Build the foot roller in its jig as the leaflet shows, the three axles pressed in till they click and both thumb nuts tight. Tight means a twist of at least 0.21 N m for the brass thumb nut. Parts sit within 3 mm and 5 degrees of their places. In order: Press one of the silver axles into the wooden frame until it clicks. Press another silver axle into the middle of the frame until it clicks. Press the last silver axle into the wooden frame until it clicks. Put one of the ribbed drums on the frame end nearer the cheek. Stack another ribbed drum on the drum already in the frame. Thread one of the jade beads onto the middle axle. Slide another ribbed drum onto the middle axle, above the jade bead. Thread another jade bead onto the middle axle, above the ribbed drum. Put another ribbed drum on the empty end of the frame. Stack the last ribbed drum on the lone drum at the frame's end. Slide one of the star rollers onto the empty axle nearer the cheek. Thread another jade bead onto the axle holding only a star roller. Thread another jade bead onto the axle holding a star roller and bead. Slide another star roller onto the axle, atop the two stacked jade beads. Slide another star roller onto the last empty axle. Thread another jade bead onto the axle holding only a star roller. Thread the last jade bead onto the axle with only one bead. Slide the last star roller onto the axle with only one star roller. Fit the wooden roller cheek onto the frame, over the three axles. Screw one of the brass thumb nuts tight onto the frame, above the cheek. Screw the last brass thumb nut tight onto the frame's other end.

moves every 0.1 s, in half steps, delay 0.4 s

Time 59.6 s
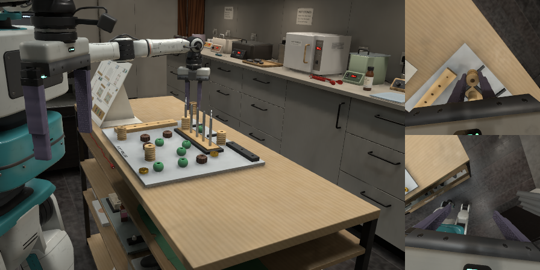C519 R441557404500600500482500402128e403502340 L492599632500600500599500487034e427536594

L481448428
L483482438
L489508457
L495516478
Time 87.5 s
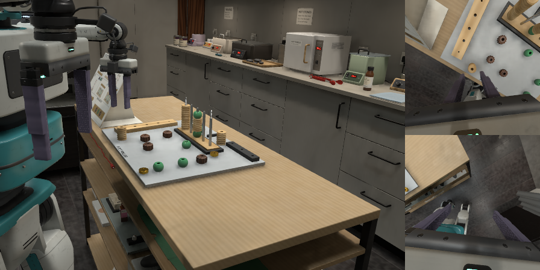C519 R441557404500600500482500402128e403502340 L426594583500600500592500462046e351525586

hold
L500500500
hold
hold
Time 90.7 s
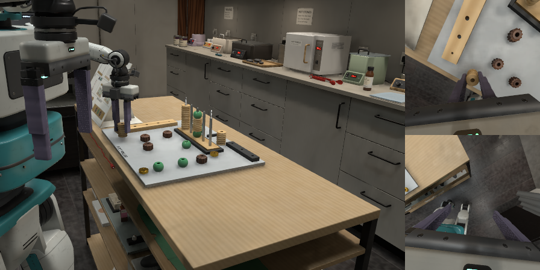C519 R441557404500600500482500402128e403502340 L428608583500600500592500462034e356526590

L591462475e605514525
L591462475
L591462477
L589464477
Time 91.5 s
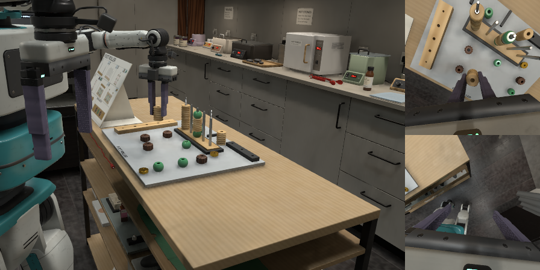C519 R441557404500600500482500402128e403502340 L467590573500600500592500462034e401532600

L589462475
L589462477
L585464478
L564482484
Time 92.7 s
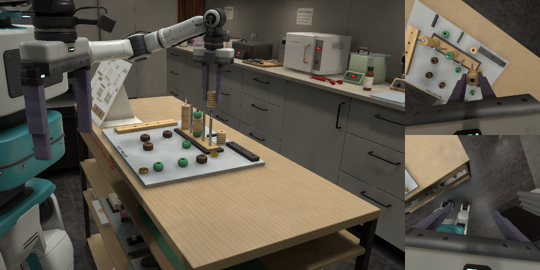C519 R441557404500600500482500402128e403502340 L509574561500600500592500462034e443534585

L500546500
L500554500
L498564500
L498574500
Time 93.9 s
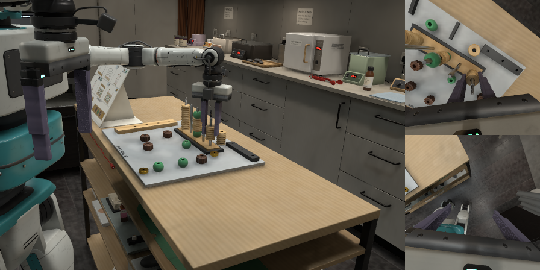C519 R441557404500600500482500402128e403502340 L509606562500600500592500462034e439542587

L500500500
hold
hold
hold
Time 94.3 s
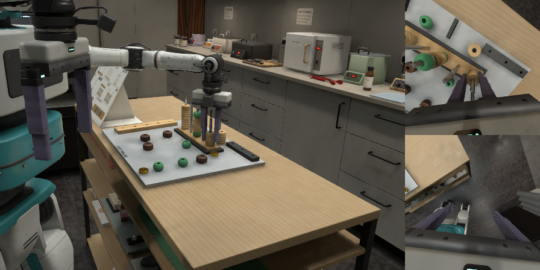C519 R441557404500600500482500402128e403502340 L509610562500600500592500462034e438543587

hold
L500474500
L500444500e502480502
L500416500e502472502
L503404505500500500503
L518424529500502500500
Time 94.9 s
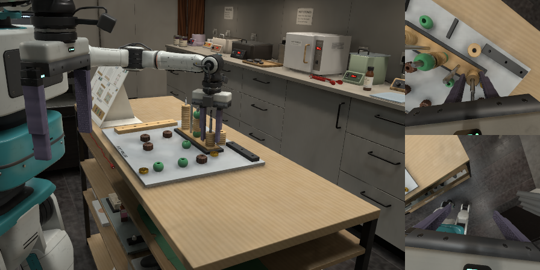C519 R441557404500600500482500402128e403502340 L509610562500600500592500462043e438543587

L536462554500504502500
L547510566500506502500
L546546562500508500500
L529560543502508500500
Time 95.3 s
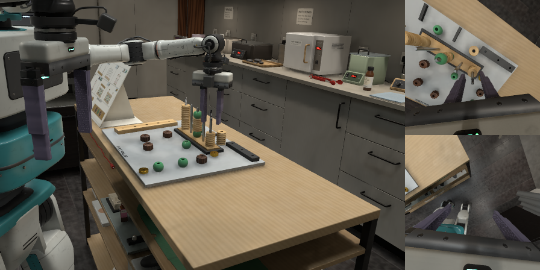C519 R441557404500600500482500402128e403502340 L511590564501600500592499461046e440538587

L514554519
L506534507502502498500
hold
L500504500
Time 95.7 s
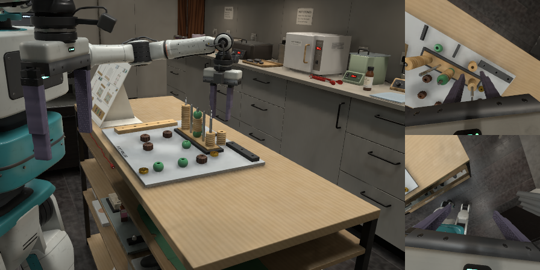C519 R441557404500600500482500402128e403502340 L519595576499600499590500457046e445538583

L500502500
hold
hold
L500518500
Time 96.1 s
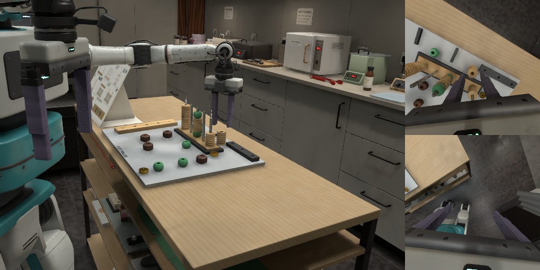C519 R441557404500600500482500402128e403502340 L520601577500600500590500456046e445540582

L500534500
L500542500
L500538500
L500528500
L500518500
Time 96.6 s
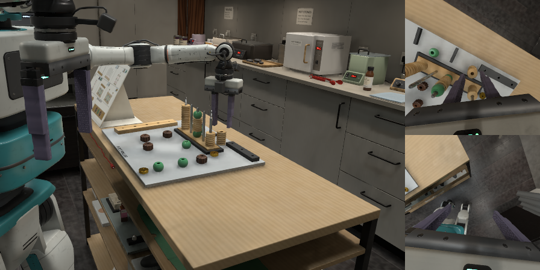C519 R441557404500600500482500402128e403502340 L520603577500600500590500456046e445541583

hold
hold
L500500500500500500460
L500500500500500500460
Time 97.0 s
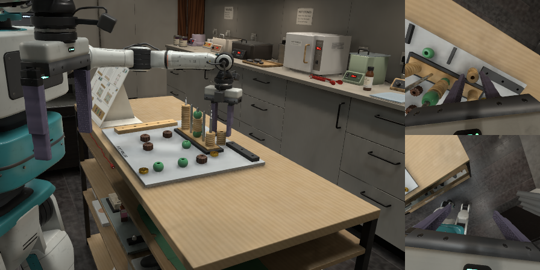C519 R441557404500600500482500402128e403502340 L520611577500600500590500456046e445544582

L500500500500500500460
L500500500500500500464
hold
hold
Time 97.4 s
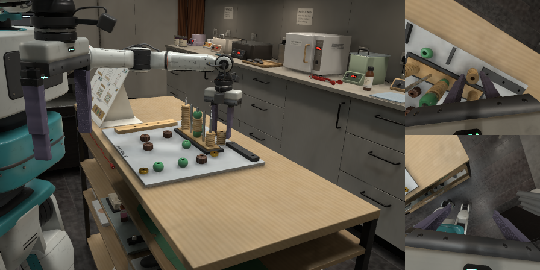C519 R441557404500600500482500402128e403502340 L520612577500600500590500456045e445544583

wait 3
L500476498
L500450498500502500500
L497424495500508500500
L492410489500514500500
L488402484500516500500
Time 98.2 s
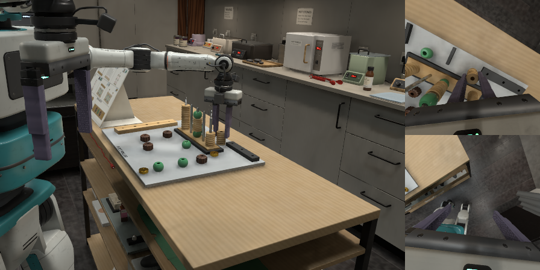C519 R441557404500600500482500402128e403502340 L520610577500600500590500456034e445543583

L488402482500518502500
L488402482500518502500
L485408479500518502500
L474428463500520500500
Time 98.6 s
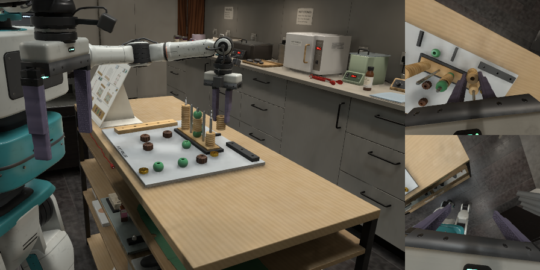C519 R441557404500600500482500402128e403502340 L518591575501600500586499448034e444538583

L464452446500520500500e488480509
L466486454500516502500e486488511
L477510468498512502500e489500508
L488518484e495502505
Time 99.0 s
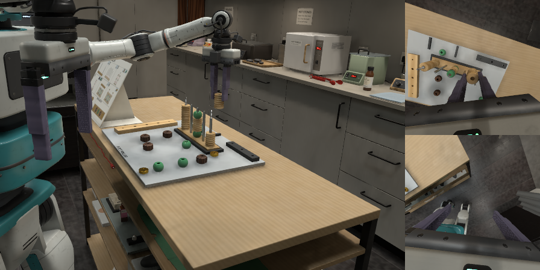C519 R441557404500600500482500402128e403502340 L515573571501600500578500438034e446533582

L497508495
L500502498
hold
hold
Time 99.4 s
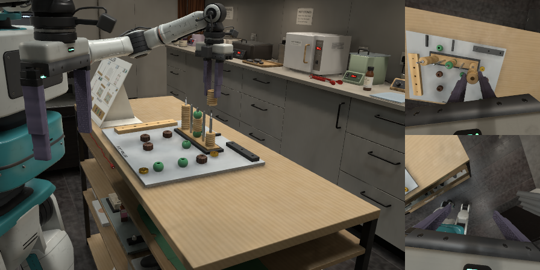C519 R441557404500600500482500402128e403502340 L509571562500600500571500429034e443531584

hold
L500516500
L500532500
L500546500
L500550500
L500552500
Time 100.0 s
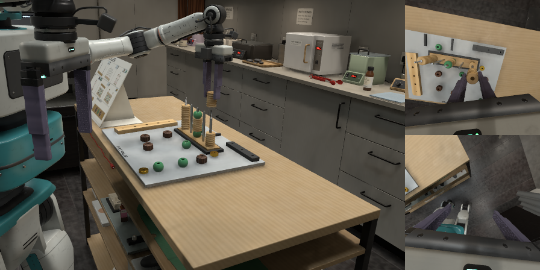C519 R441557404500600500482500402128e403502340 L509572562500600500571500430034e443531585

L500554500
L500554500
L500550500
L500536500
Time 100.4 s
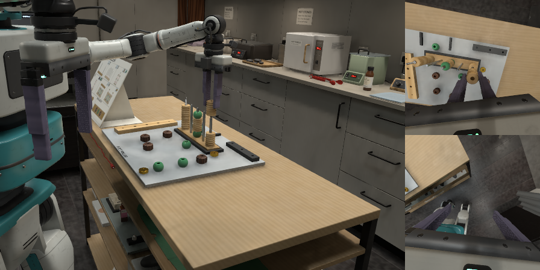C519 R441557404500600500482500402128e403502340 L509581562500600500571500430034e441534586

L500520500500500500510
L500508500500500500509
hold
hold
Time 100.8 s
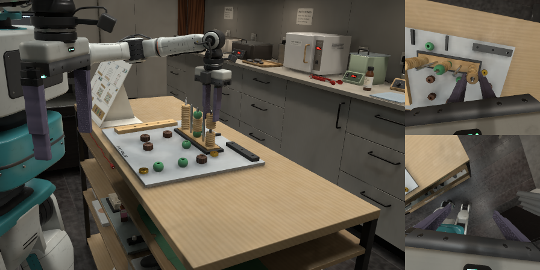C519 R441557404500600500482500402128e403502340 L509593562500600500571500430034e439537587

L500500500
hold
hold
hold
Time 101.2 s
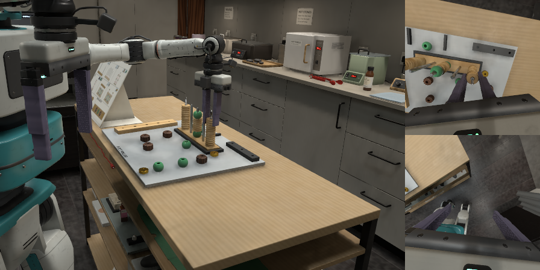C519 R441557404500600500482500402128e403502340 L509595562500600500571500430034e439537587

L500478500
L498452500500500500503
L493430506
L482424514500498500500
L460454531500488500500
L438496546500478500500
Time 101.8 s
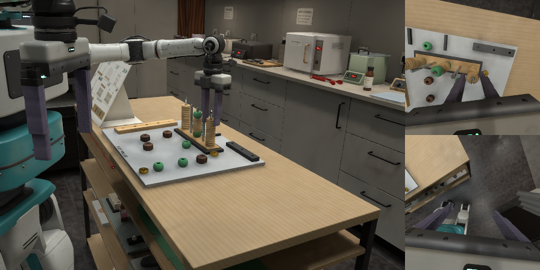C519 R441557404500600500482500402128e403502340 L509593562500600500571500430043e439537587

L428524556500474502500
L426532556500474502500
L428536554498476500500
L428536554498476500500
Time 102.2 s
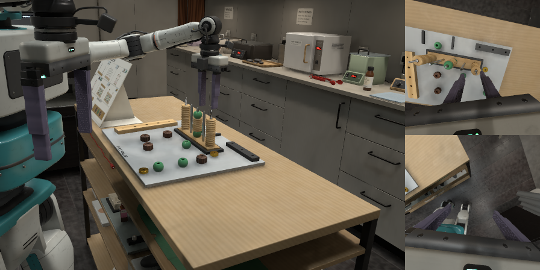C519 R441557404500600500482500402128e403502340 L505580565501600500574500432046e436534589

L428536554500476500500
L428536554500478502500e417494515
L433544551500476502500e422496508
L444550543500476500500e435496503
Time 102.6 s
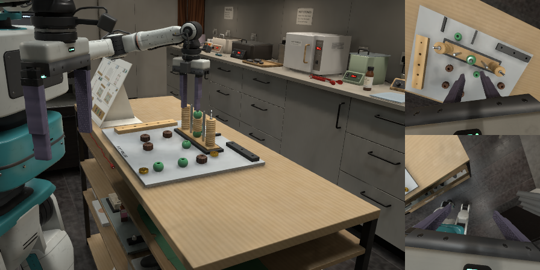C519 R441557404500600500482500402128e403502340 L487587578501600500586499450046e413534599

L465550526500480500500
L486542511500486500500
L496526503
L500510500
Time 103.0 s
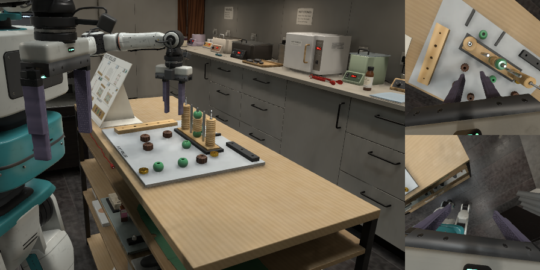C519 R441557404500600500482500402128e403502340 L472596590500600500594500466046e396532601

L500502500
hold
hold
hold
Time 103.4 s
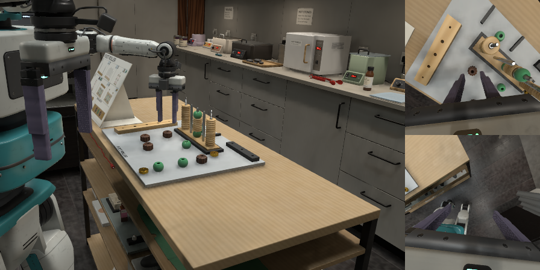C519 R441557404500600500482500402128e403502340 L468604592500600500597500474046e393532601

L500520502
L501544504
L501556504
L500554502
L500538498
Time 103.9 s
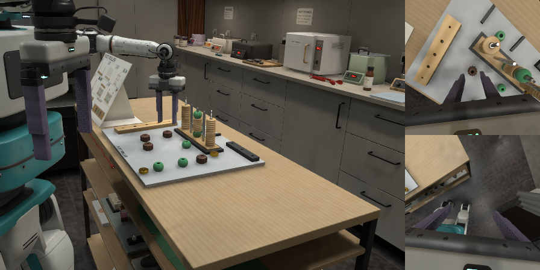C519 R441557404500600500482500402128e403502340 L468604592501600500597500474046e394532601

L500520498
L500508500
hold
hold
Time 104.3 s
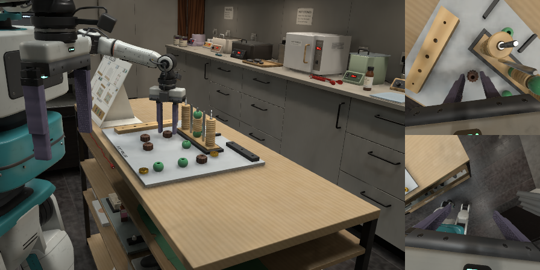C519 R441557404500600500482500402128e403502340 L468616593500600500597500474046e395532601

L500500500500500500460
L500500500500500500460
L500502500500500500460
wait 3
L500500500500500500465
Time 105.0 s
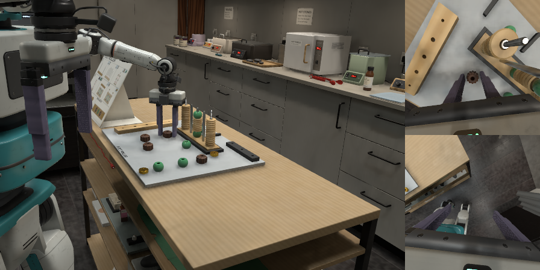C519 R441557404500600500482500402128e403502340 L468618593500600500597500474046e396532601

hold
hold
hold
hold
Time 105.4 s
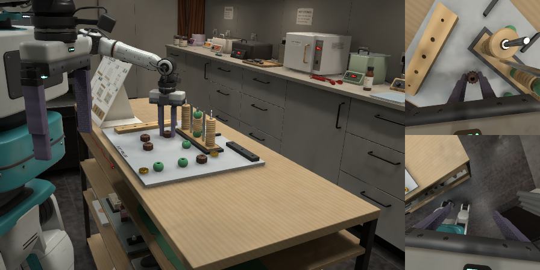C519 R441557404500600500482500402128e403502340 L468618593500600500597500474034e396532601

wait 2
L500478500
L504454501
L515434501
L525420503
L534416505
L538416506
L542416507
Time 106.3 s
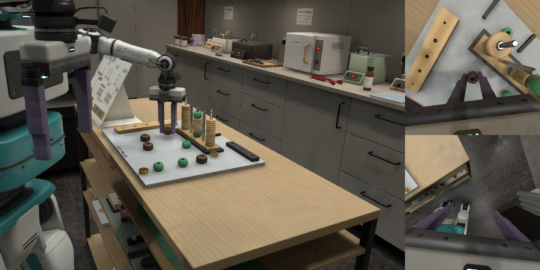C519 R441557404500600500482500402128e403502340 L469613593501600500597499474034e395531601

L544420507
L553434507
L559452510
L551484510
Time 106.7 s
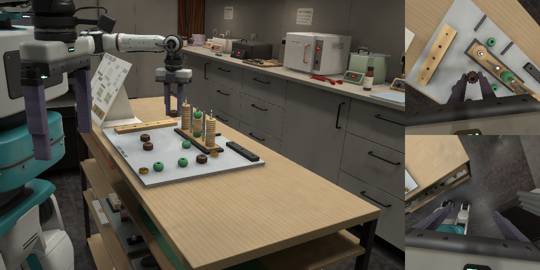C519 R441557404500600500482500402128e403502340 L477593594501600500597499474034e403532600

L534510507
L517516503
L504508501500500500500
hold
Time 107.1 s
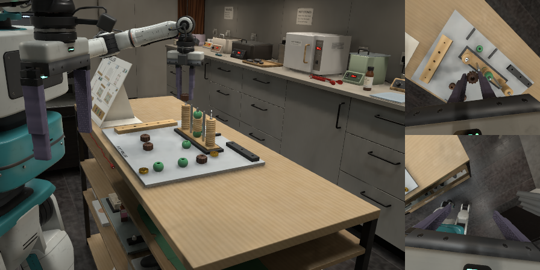C519 R441557404500600500482500402128e403502340 L487580596500600499597500474034e414534598

hold
hold
L500516500
L500532500
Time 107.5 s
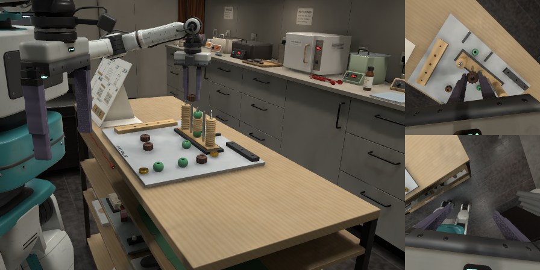C519 R441557404500600500482500402128e403502340 L491582597500600500597500474034e419534597

L500546500
L500552500
L500556500
L500558500
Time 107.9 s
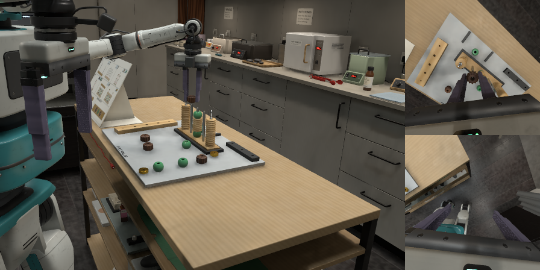C519 R441557404500600500482500402128e403502340 L491586597500600500597500474034e418535597

L500560500
L500560500
L500560500
L500558498
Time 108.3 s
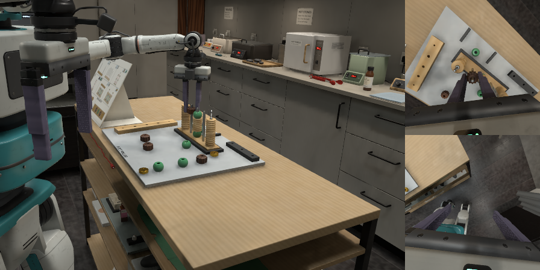C519 R441557404500600500482500402128e403502340 L491596596500600500597500474034e417535598

L500540500
L500520500500500498510
L500508500500500498509
hold
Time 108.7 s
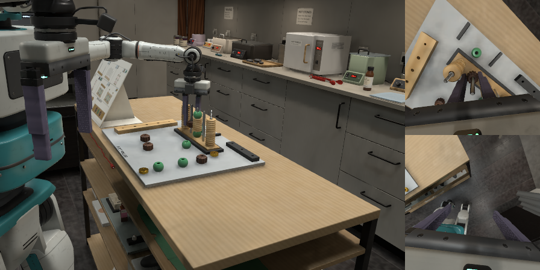C519 R441557404500600500482500402128e403502340 L491609596500600500597500474034e417536598

hold
hold
hold
hold
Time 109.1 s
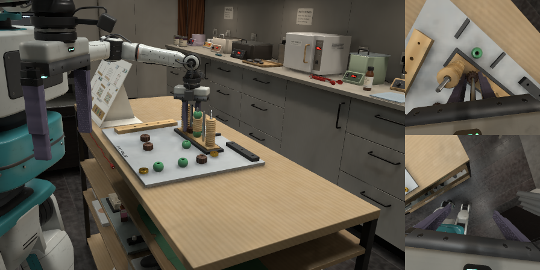C519 R441557404500600500482500402128e403502340 L491614596500600500597500474040e417537598

hold
L500474500
L500446500
L500418500
L500402498
L499396494
L499404486500500502500
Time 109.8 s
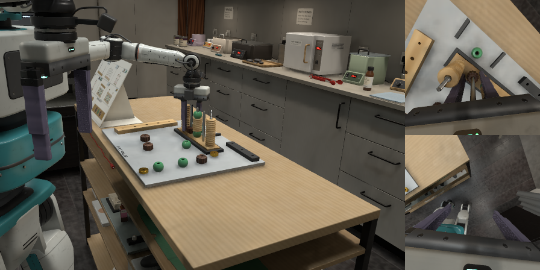C519 R441557404500600500482500402128e403502340 L491610597501600500597499474043e416536598

L496440454
L495480417
L493510401
L493528399
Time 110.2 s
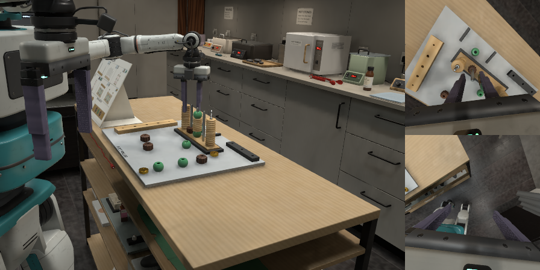C519 R441557404500600500482500402128e403502340 L491589596501600500597499474043e417535598

L495536399
L493536397
L493534397
L493534399
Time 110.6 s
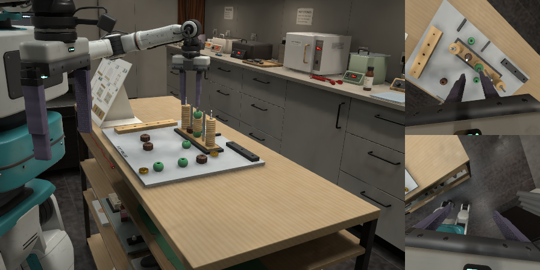C519 R441557404500600500482500402128e403502340 L490585581500600500597500474043e419535597

L495532399e543512481
L493532399e548508476
L493532401e553516468
L494532405e554522464
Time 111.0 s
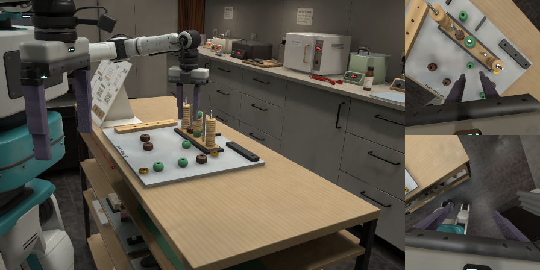C519 R441557404500600500482500402128e403502340 L489593556500600501597500474043e427539594

L496526421
L496518444
L498510472
L500504492
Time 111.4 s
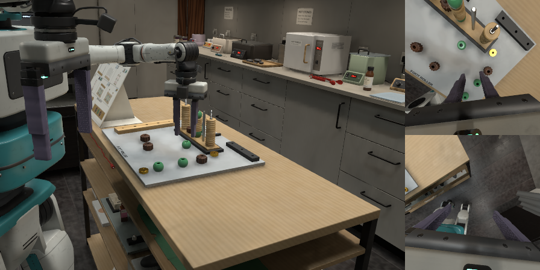C519 R441557404500600500482500402128e403502340 L488600534500600500597500474043e438542587

L500502500
hold
hold
L500500500
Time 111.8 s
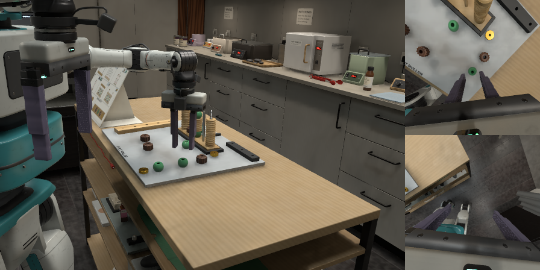C519 R441557404500600500482500402128e403502340 L487604524500600500597500474043e443544584

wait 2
L500522500
L498544502
L498556502
L500554502
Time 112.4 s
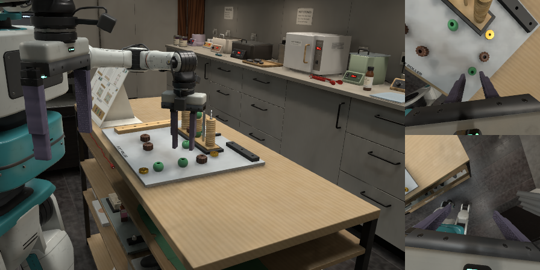C519 R441557404500600500482500402128e403502340 L487604524500600500597500474043e443544584

L500538500
L500520498
L500508500
hold
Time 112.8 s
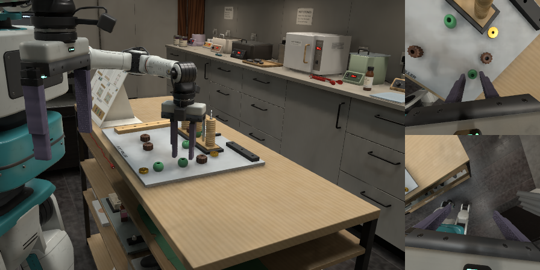C519 R441557404500600500482500402128e403502340 L487613524500600500597500474043e442546584

hold
L500500500500500500460
L500502500500500500460
L500502500500500500460
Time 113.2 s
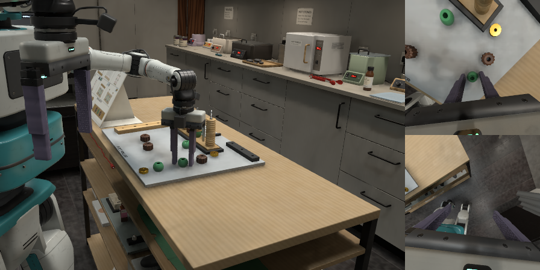C519 R441557404500600500482500402128e403502340 L487618524500600500597500474043e442548584

hold
L500500500500500500467
hold
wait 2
L500478502
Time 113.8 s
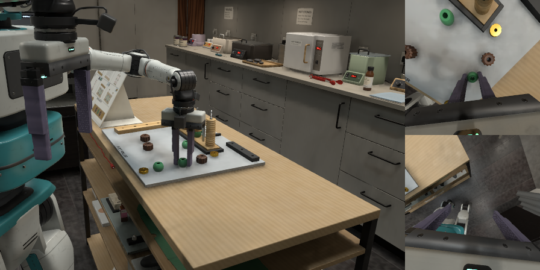C519 R441557404500600500482500402128e403502340 L487618524500600500597500474032e442548584

L501454512
L502440536
L504438558
L505442574
L505446583
L506448585
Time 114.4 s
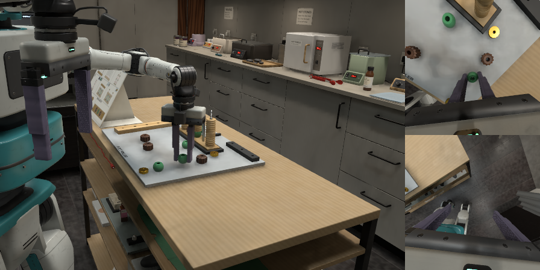C519 R441557404500600500482500402128e403502340 L487613525500600500597500474032e441546585

L506448585
L506448585
L506450585
L506456587
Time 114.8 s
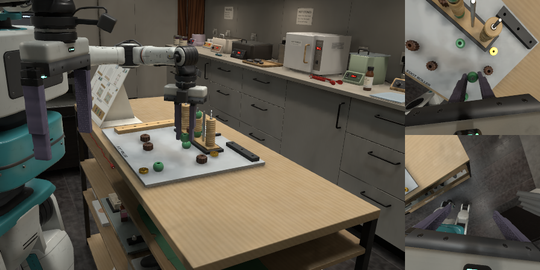C519 R441557404500600500482500402128e403502340 L488599543500600499597500474032e430539592

L506460589
L507470592
L508480594
L506490595
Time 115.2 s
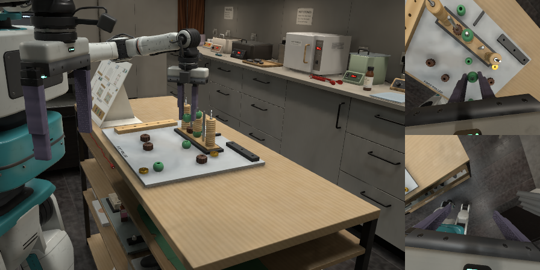C519 R441557404500600500482500402128e403502340 L489588561500600499597500474032e423536596

L505496593
L505500574
L505500552
L501502526
